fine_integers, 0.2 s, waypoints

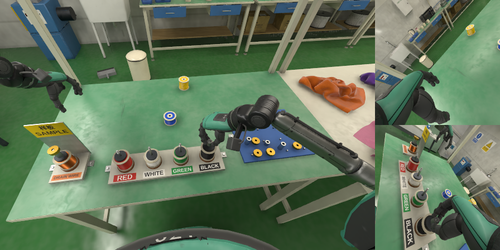R 384 -127 110, -1 1 -100, 69 73 0, 10, tips 15 33 124, 24 57 126, 6 58 125, -10 43 56, -22 42 51. L 585 344 169, 1 0 -100, -96 29 -1, 74, tips 15 -2 125, 23 -91 125, 7 -91 125, -10 -40 66, -22 -39 59. Base. Head -8 49. Camera 95 -10 569, 62 -9 -78, -13 -99 1
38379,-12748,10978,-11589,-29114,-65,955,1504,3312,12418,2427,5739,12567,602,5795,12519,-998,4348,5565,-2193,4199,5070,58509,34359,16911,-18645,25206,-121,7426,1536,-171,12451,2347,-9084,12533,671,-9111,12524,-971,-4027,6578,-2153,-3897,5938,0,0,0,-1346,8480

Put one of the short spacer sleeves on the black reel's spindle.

38377,-12759,10190,-11889,-28993,-43,0,1683,4484,12039,2231,5068,12382,572,5406,12411,-1010,4374,5547,-2156,4199,5069,58412,34253,16937,-18644,25204,-118,7386,1542,-241,12452,2344,-9102,12531,668,-9129,12525,-976,-4024,6586,-2092,-3897,5832,-14,-7,-1,-1369,8464
